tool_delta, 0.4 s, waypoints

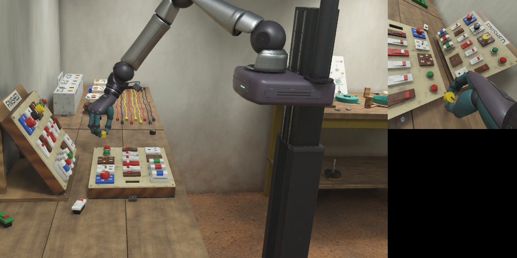R -301 465 1464, 0 100 1, -62 0 -79, 19, tips 15 28 125, 24 63 126, 6 62 125, -10 42 56, -22 41 51. Base. Camera 559, 2 28 96, 100 -6 0

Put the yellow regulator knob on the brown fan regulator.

R560542500500501443485t501513497i499493498m500495498r500499500l500500500 B500500500
